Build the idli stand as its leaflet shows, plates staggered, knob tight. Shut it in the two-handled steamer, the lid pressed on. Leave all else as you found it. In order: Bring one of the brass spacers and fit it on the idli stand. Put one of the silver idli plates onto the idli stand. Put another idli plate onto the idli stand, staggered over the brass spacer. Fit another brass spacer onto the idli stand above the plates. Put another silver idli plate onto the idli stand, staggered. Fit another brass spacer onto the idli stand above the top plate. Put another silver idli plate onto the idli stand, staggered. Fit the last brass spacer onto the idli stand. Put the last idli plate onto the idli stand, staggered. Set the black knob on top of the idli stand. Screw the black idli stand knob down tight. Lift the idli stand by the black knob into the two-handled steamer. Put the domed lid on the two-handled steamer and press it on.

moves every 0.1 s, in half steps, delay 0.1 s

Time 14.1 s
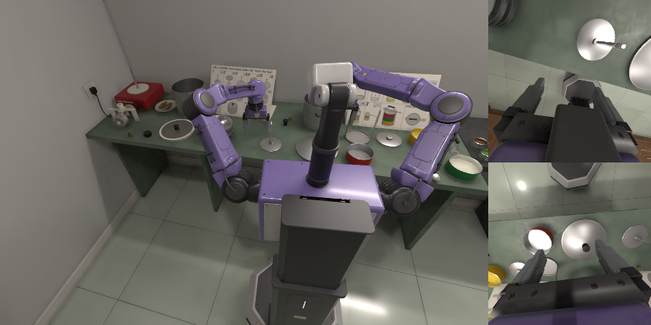C543 R593655471500600500401500516094e644600404 L505675493500600500599500484094e458598427

hold
R500494500 L500494500
R500482500e500482500 L500482500e500482500
R500464500e500464500 L500464500e500464500
R500446500e500448500 L500446500e500448498
R500438498e498444498 L500438498e500444498
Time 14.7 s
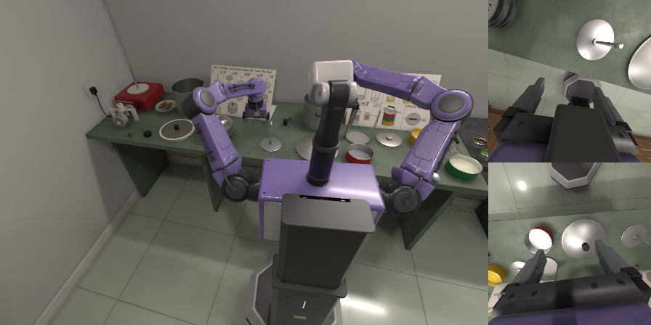C543 R593652472500600500401500516094e644597404 L505672493500600500599500484094e458596427

R500438498e498444498 L500438498e500444498
R500442500e498446500 L500442500e500446498
R500448500e500448500 L500446500e500448500
R500452500e500450502 L500452500e500448500
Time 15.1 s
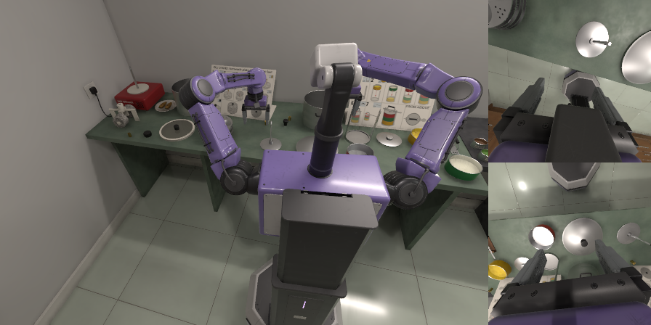C543 R593641471500600500401500516094e643588404 L505662493500600500599500484094e458586426

R500462500e504452502 L500462500e500452504
R500476500 L500478500
hold
hold
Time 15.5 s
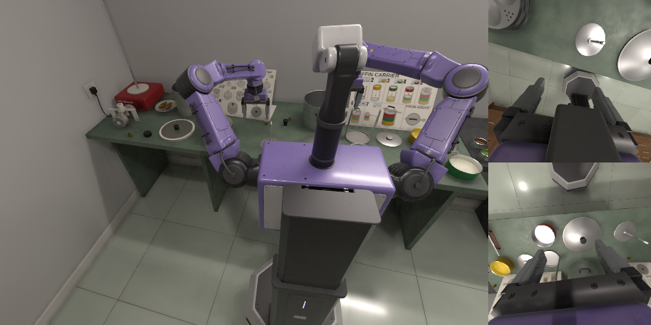C543 R593634471500600500401500516094e644580404 L505654493500600500599500484094e458578427

hold
hold
hold
B501500501
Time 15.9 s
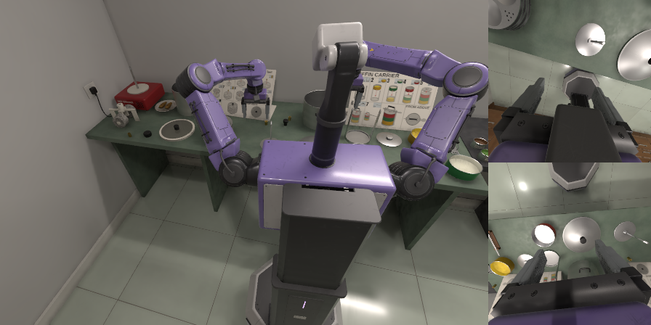C543 R593634471500600500401500516094e644580404 L505655493500600500599500484094e458578427

B502500506
B504500512
B507500520
B510500526
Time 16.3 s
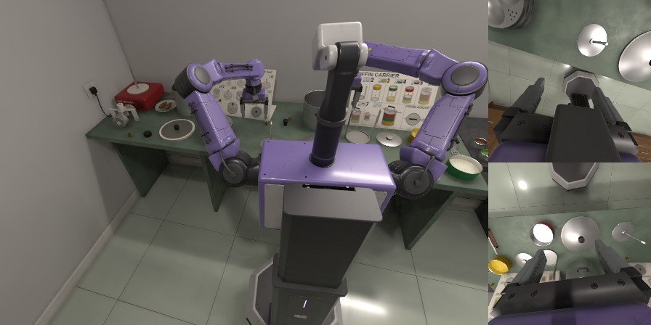C543 R591634473500600500401500514094e643580406 L503654493500600500599500487094e457578426

R498500502 L498500502 B512500533
B514501539
L498500500 B516501545
R498500500 B518501550
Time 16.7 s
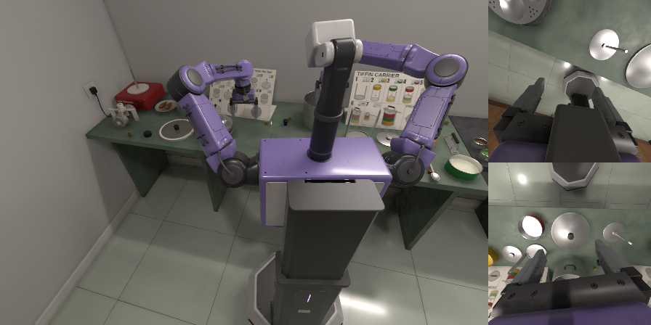C543 R580634483500600500400500504094e639579420 L490654493500600500600500497094e452578423

B520501555
L498500500 B522501561
R498500502 B523502566
B525502570
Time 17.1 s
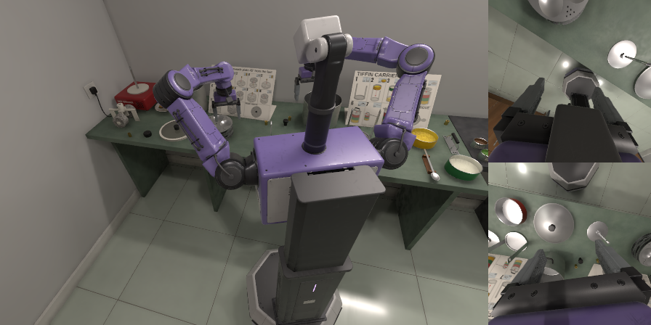C543 R563634494500600500401500490094e629580442 L472654492500600500599500511094e444578415

B527502574
L498500498 B528502576
B529502580
B530503583
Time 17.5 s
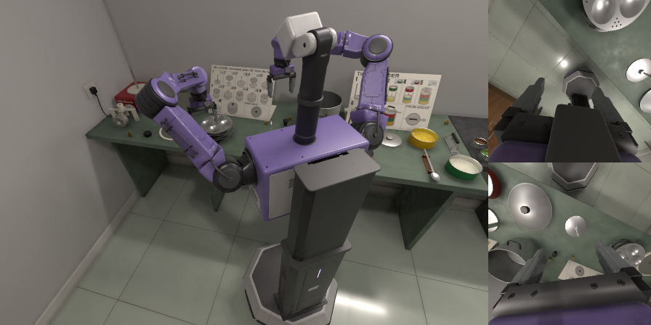C543 R530634507500600500406500466094e610580469 L443654483500600500594500534094e435578404

R498500498 B531503585
B531503586
B532503586
B532503588
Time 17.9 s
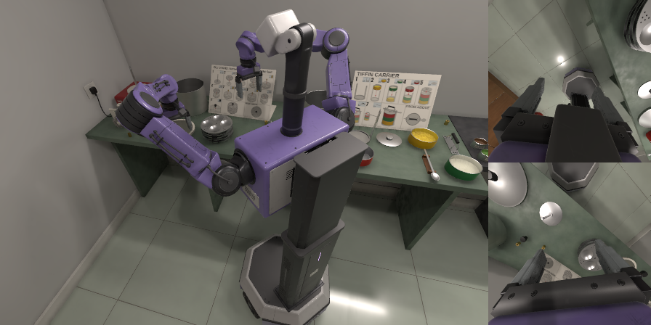C543 R495634511500600500417500444094e581580494 L416655466500600500583500556094e428578388

B532503588
L498500498 B532503587
B532503587
B531503586
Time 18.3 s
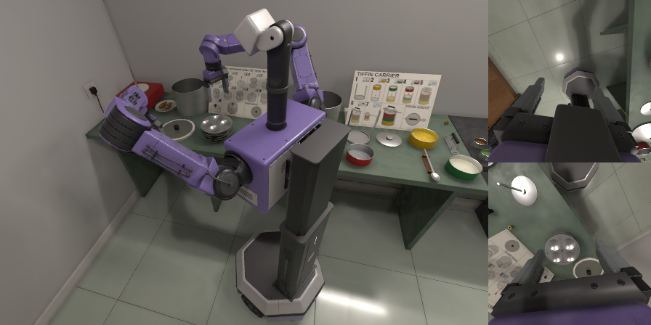C543 R458634507500600500434500425094e546580512 L393654443500600500565500576094e425578371

B530503584
B529503580
B528503577
B527503574
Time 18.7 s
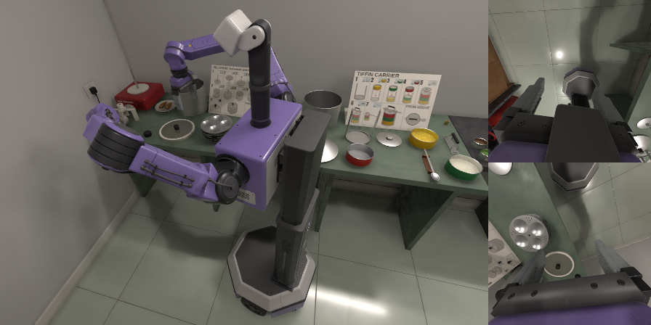C543 R425634494500600500454500411094e509580521 L378655417500600500545500589094e426578353

B526503570
B524502566
B522502561
L502498502 B521502557
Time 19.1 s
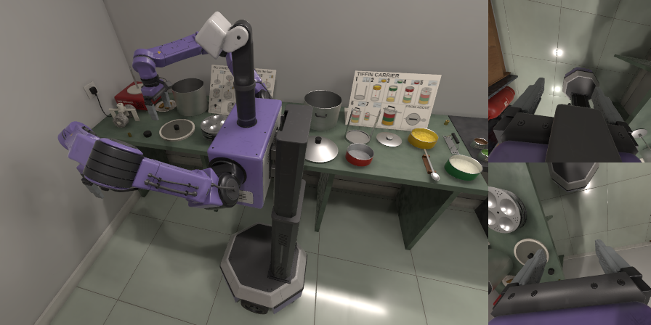C543 R401634477500600500473500404094e476580521 L370655392500600500526500597094e431578340

R504498500 B519502553
B517502546
B514502540
B512502534
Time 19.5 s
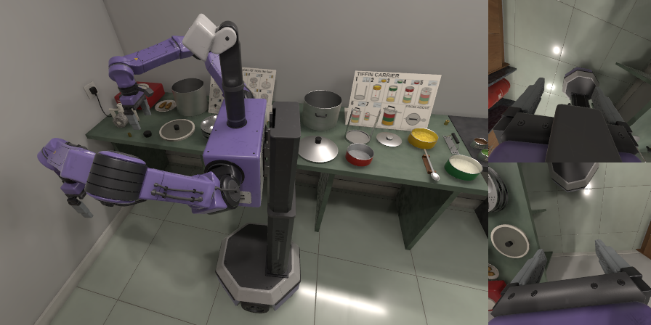C543 R387634464500600500487500401094e453579516 L368655375500600500513500599094e436578330

L502498502 B510502529
R502498502 B508502523
B505501516
R502500504 L500500502 B503501509
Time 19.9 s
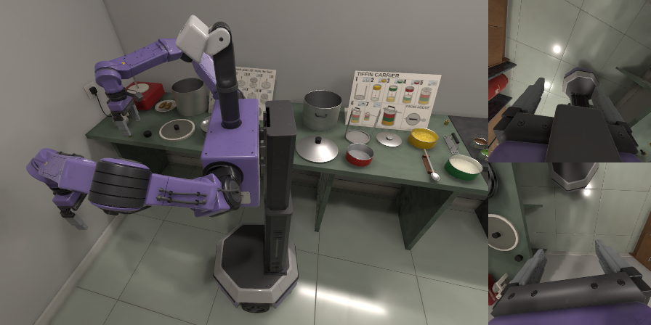C543 R378634454500600500496500400094e440579512 L367654364500600500504500600094e439578326

B503501503
B509501495
B519501483
R494502499 B531500467
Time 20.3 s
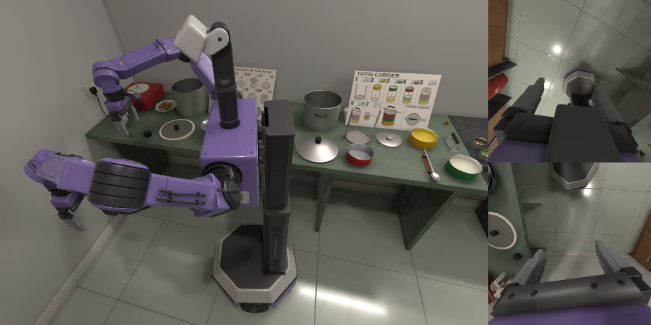C543 R377634453500600500497500400094e437580512 L366654363499600500503500600094e438578325

L490506503 B543499449
R491504507 L491504507 B553498437
B560496431
L497500506 B565495426
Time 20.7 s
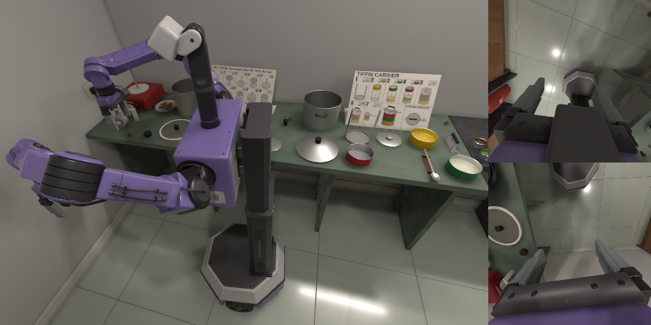C543 R362634468500600500485500401094e429580518 L341654380500600501514499599094e413578332

R502500502 B568494425
B570494426
L500500502 B569494428
B565494434
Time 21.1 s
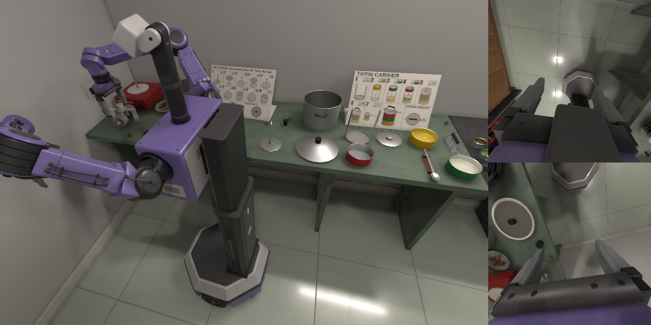C543 R346634496500600500466500406094e423580532 L308655414500600500534500594094e370578353

B559494440
B552495449
L506496497 B543496461
R502498496 B532497474
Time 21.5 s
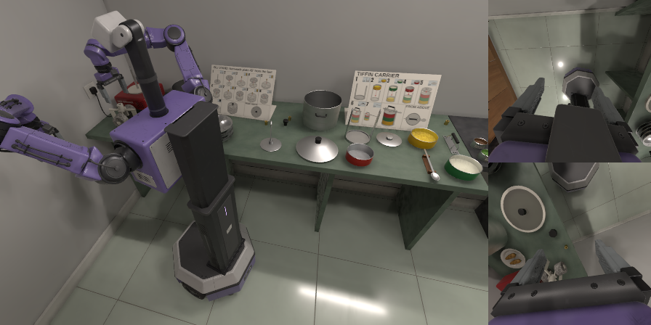C543 R338634523500600500451500413094e419580545 L286655448500600500549500587094e335578378

B519497485
R503496492 L503496492 B508498496
hold
L505496493
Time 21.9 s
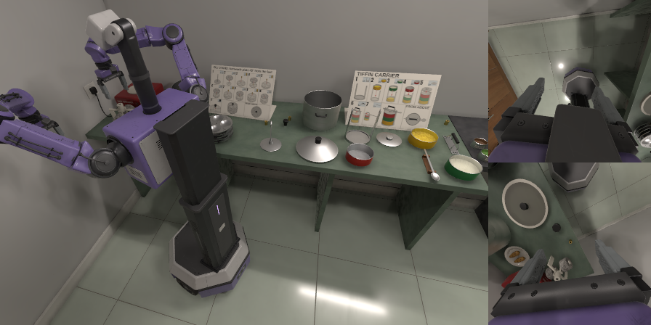C543 R334635530500600500447500415094e417580550 L281655457500600500552500585094e324578388

hold
hold
hold
hold
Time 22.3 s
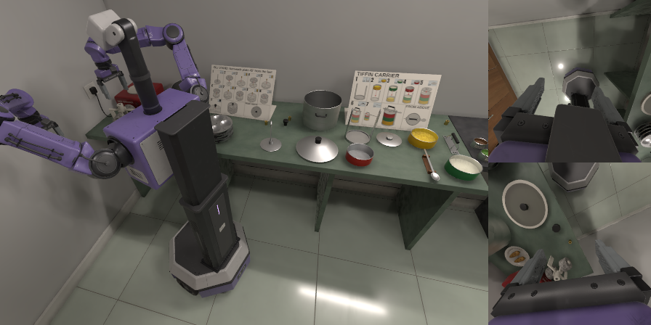C543 R335634529500600500447500415094e416579550 L281654456500600500552500585094e324578387

hold
hold
hold
hold
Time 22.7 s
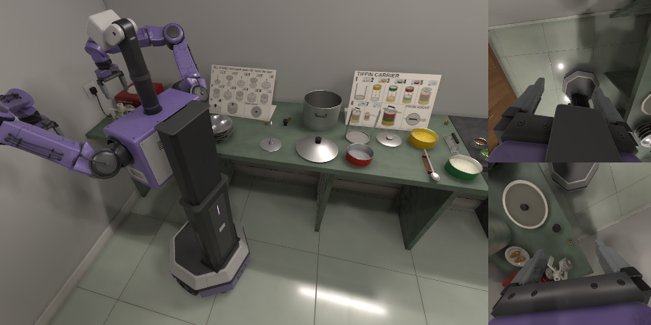C543 R335634529500600500447500415094e416580550 L281654456500600500552500585094e324578387

R498504500496514500460 B500500500
R498508500492528499460
R494518501488540499460
R491530507488544499474
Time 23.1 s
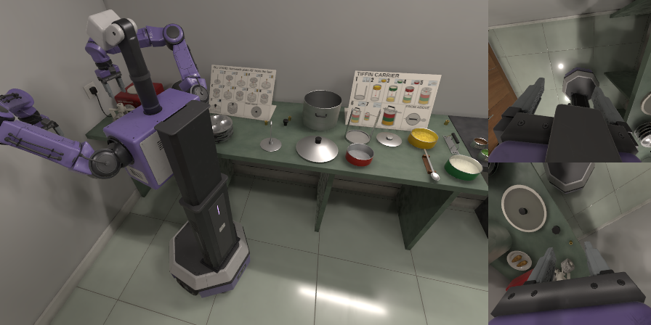C543 R335635529500600497439498421047e416580550 L281654456500600500552500585094e324578387

R487542511488546499500
R484552512486546498500
R480560514486546498500
R478568518486546498500
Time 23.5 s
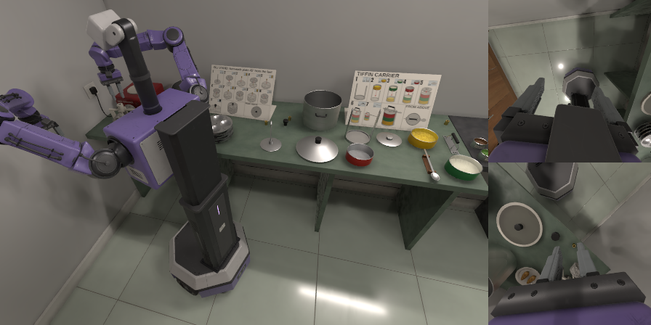C543 R333641530500600491422494437030e415584553 L281654456500600500552500585094e324578387

R476574519488546499500
R473578521488548501500
R473582521488546501500
R471584523486546500500
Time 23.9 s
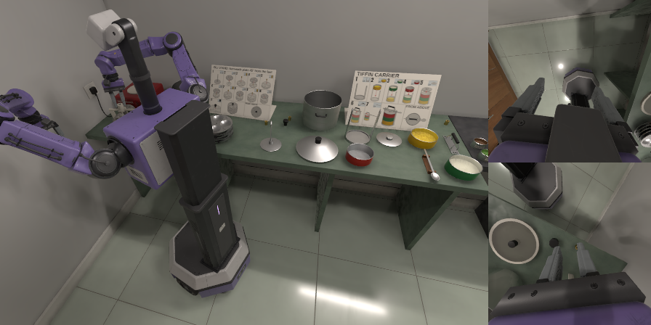C543 R328655534497598483407491465030e412590557 L281654456500600500552500585094e324578387

R471588523486546498500
R469588523486546498500e482542516
R469588523488546501500
R471586523488546501500
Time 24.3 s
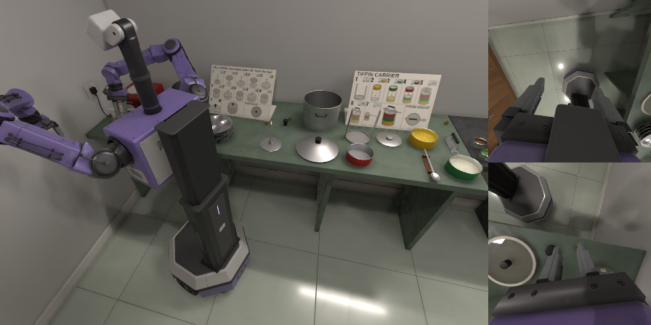C543 R323670538492597476401490493030e409598561 L281654456500600500552500585094e324578387

R471584523488548501500
R473582525488548499500
R473578523488546499500
R473572521486546500500
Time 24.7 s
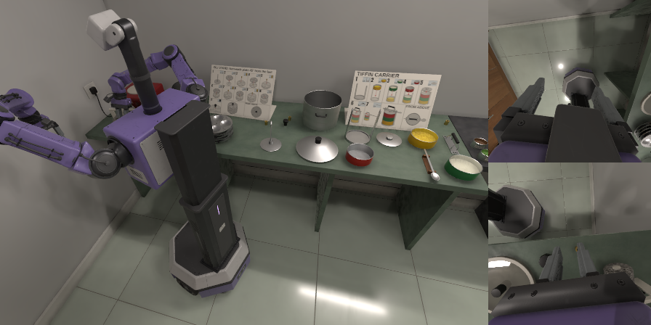C543 R318685542486595472403491521030e406606563 L281654456500600500552500585094e324577387

R476566517486546500500
R478558518488546501500
R480550514488546499500
R484540512488546499500
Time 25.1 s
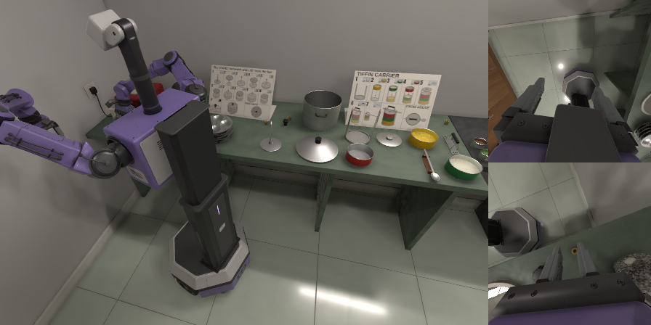C543 R314696545478593470412495547030e404613565 L281654456500600500552500585094e324578387

R489528509488544499500
R491516507490540501500e504500502
R496506504494526501500e502494500
R498502500
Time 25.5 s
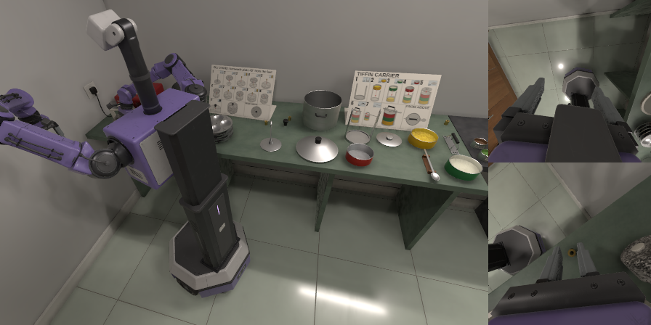C543 R312701547471591470427499568030e404617566 L281654456500600500552500585094e324578387

hold
R500500500500500500500
hold
hold
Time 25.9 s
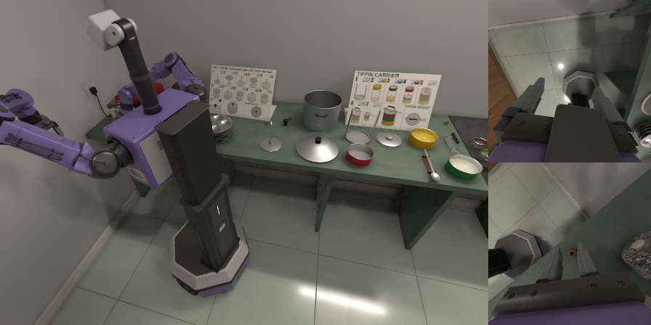C543 R312701546470591470429500571030e404616566 L281654456500600500552500585094e324578387

R504500504
R505500511
R505500511
hold
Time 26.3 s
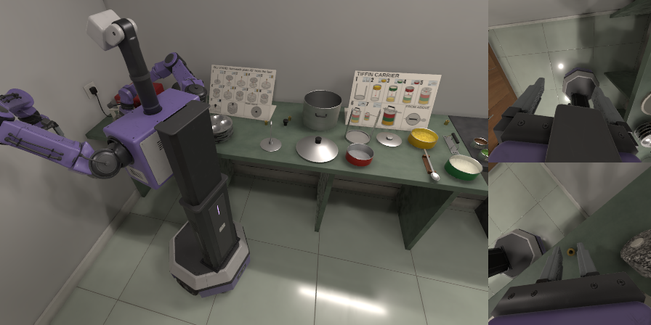C543 R312701547470591470429500570030e405616566 L281654456500600500552500585094e324578387

hold
hold
R502518500
R502536498
R502552498
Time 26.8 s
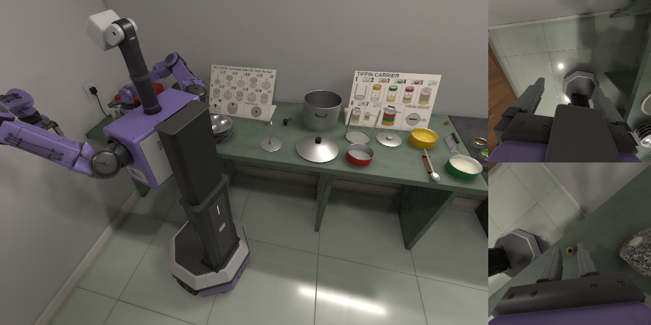C543 R312701548470591470429500570030e405616566 L281654456500600500552500585094e324578387

R500550500
R500542500
R500530500
R500518498
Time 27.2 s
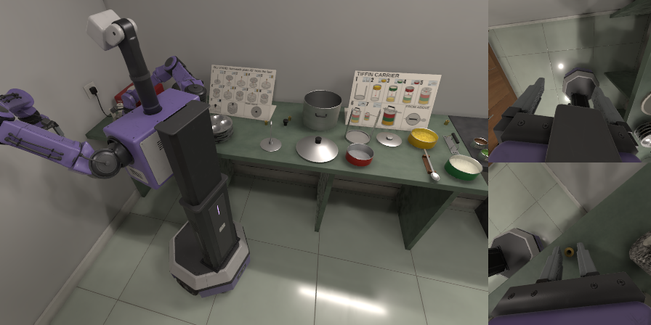C543 R312709548470591470429500570030e403621566 L281654456500600500552500585094e324578387

R500508500
hold
hold
R500500500500500500470
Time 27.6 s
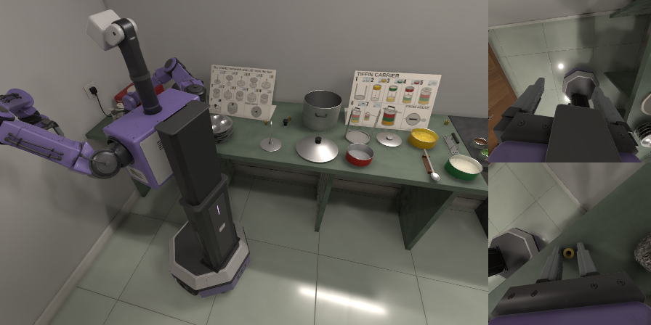C543 R312712548470591470429500570030e403622566 L281654456500600500552500585094e324578387

hold
hold
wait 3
R500486500
R500462500
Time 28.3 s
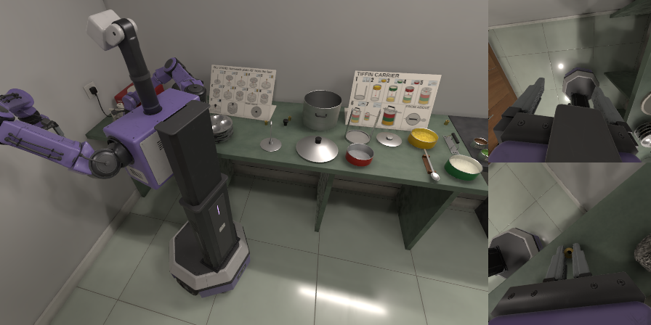C543 R312712548470591470429500570016e403622566 L281654456500600500552500585094e324578387

R500432500
R502408498
R502392500
R502386500
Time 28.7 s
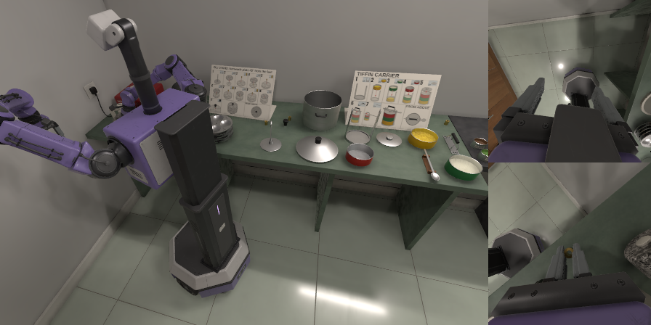C543 R312703548470591470429499570016e405617566 L281654456500600500552500585094e324578387

R500392500
R498406498
R498430500
R500460500
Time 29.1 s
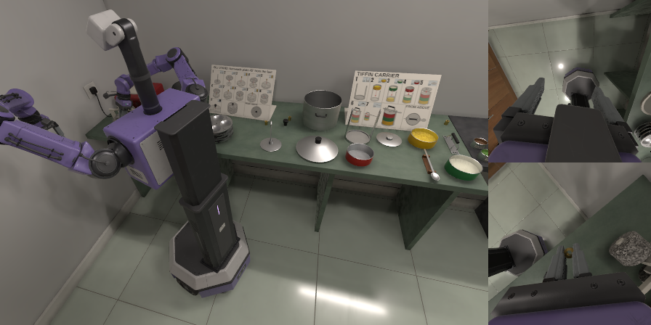C543 R312684548470591470429500570016e409609566 L281654456500600500552500585094e324578387

hold
hold
hold
B500500501
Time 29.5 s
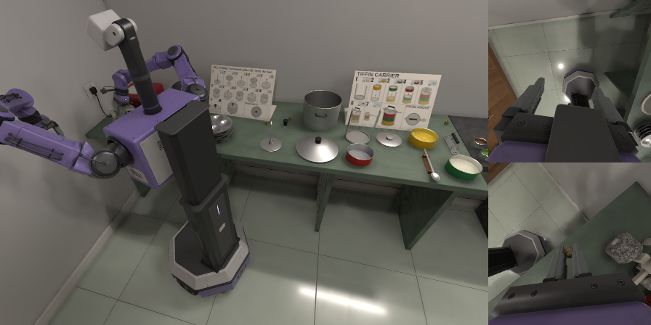C543 R312679548470591470429500570016e410607566 L281654456500600500552500585094e324578387

B500500510
B500500527
R498500498 B500500546
R497500494 L499500494 B500500559
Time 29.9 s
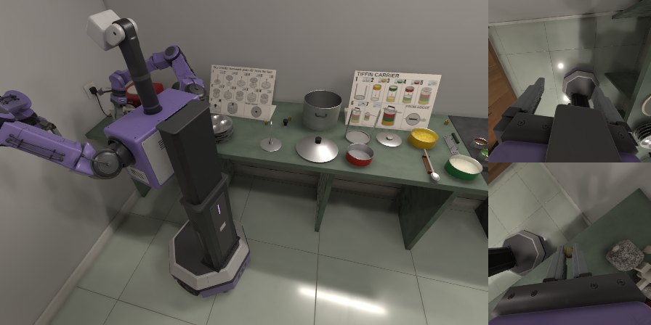C543 R308680543471590468426500567016e406607565 L281654450500600500548500587094e326578385

B500500566
R498498496 L501500494 B500500566
B500500559
B500500545
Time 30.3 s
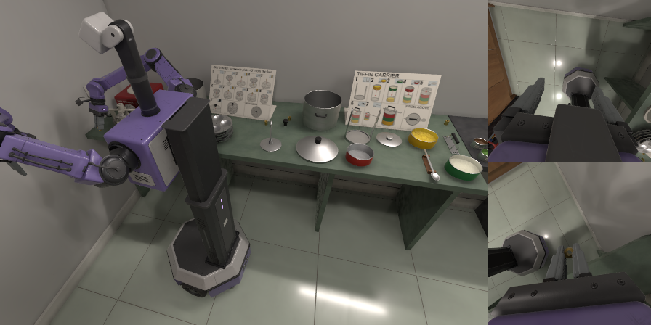C543 R290680520478591464415500552016e384607561 L281654423500600500531500595094e338578368

B500500528
R502500504 L500500504
R501500506 L499500506 B496500501
B489500498
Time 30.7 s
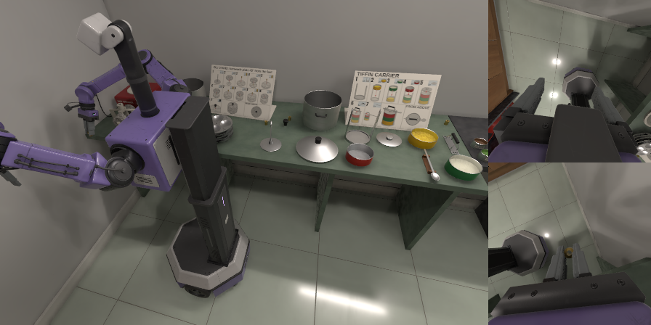C543 R285679510480591463411500546016e373607557 L283654413500600501525499597094e345578361

B482500498
R506496497500500500500 B475500498
B469500498
B462500498
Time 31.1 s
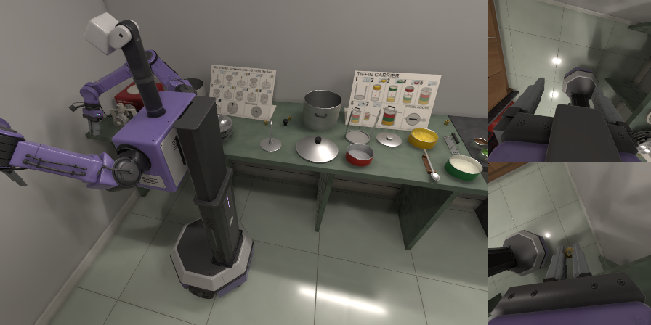C543 R293680509481591462411500546016e379607555 L291655412500600500525500597094e351578360

B457500498
B451500498
B446500499
B441500499
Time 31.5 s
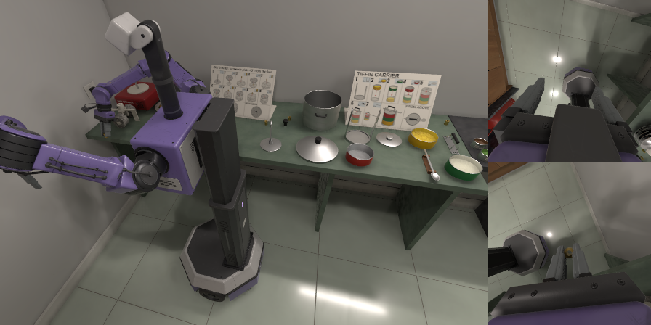C543 R311680505481591462411500546016e396607551 L309655408500600500525500597094e368578355

B437500499
L502498500 B434500499
B430500499
B428500499
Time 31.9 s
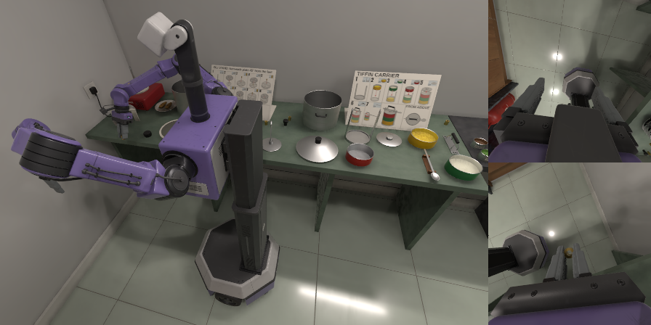C543 R337680498481591463411500546016e422607545 L334655402500600500525500597094e392578349

B426500499
B424500500
B423500500
B423500499
